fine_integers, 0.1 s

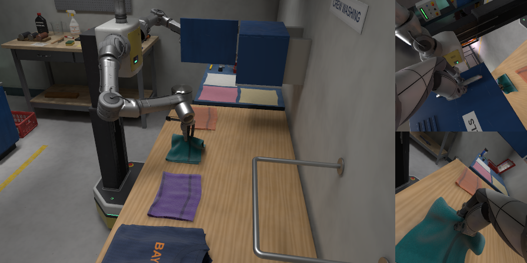R 472 -318 887, 0 0 -100, 0 100 0, 5, tips 15 32 135, 25 52 135, 9 55 137, -11 53 132. L 380 294 1206, 40 -88 -26, 91 42 0, 0, tips 18 -46 133, 24 -54 135, 6 -49 133, -12 -51 131. Base. Camera 724 -1695 1749, -12 85 -51, 99 14 1
47238,-31793,88722,66,31390,-19,527,1539,3184,13501,2514,5208,13498,924,5452,13661,-1149,5265,13204,38043,29352,120622,10306,16010,-7899,0,1781,-4561,13319,2382,-5374,13518,622,-4920,13290,-1154,-5095,13113,0,0,0

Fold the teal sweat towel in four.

47342,-31771,90841,38,31406,0,47,2036,7095,11871,1931,3325,12513,579,4120,12973,-1143,5154,13156,37849,29472,120619,10274,16033,-7878,37,3276,-7835,11527,2002,-3251,12416,592,-4494,13028,-1155,-5090,13114,19,1,-1
